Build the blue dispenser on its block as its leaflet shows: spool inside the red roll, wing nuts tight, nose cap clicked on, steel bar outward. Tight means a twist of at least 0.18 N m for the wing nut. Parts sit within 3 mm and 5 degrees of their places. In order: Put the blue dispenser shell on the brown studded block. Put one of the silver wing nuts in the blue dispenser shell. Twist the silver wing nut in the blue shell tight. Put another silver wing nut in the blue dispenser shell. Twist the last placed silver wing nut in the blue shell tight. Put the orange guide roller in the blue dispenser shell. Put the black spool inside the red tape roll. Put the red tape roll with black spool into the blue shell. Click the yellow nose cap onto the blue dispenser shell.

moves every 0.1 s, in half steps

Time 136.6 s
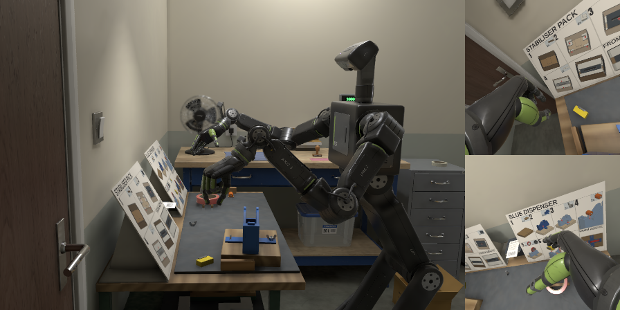C510 R467571719495561421405522523096t515488623i521606624m504606625r487607622l472604602e566564756 L483580546487599498596513526009t515470624i515436626m507456574r490460566l479461560e574582541

B510518489
hold
hold
hold
hold
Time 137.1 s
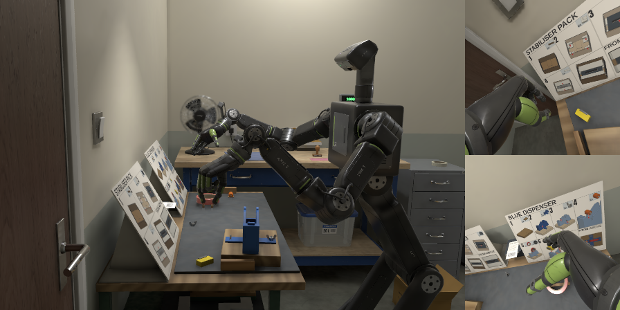C510 R468571719494560420405522524096t515488623i521606624m504606625r487607622l472604602e567564753 L482579546487599497596513525009t515470624i515436626m507456574r490460566l479461560e570582537

hold
hold
hold
hold
hold
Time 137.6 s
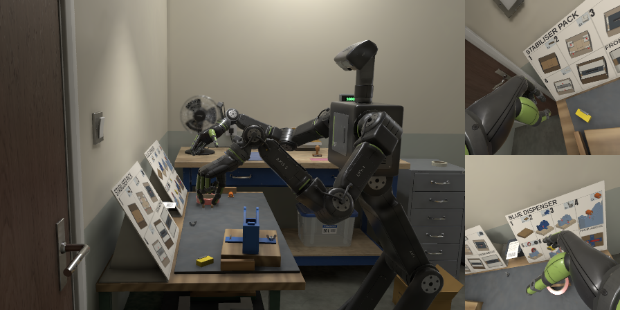C510 R468571718494560420405522524096t515488623i521606624m504606625r487607622l472604602e566564752 L481580545487599497596513525009t515470624i515436626m507456574r490460566l479461560e570582537

hold
L495510526502508500500t501499500i500501500
L488524556504514500500
L486532578504520500500t500499500
L483534588504522500500
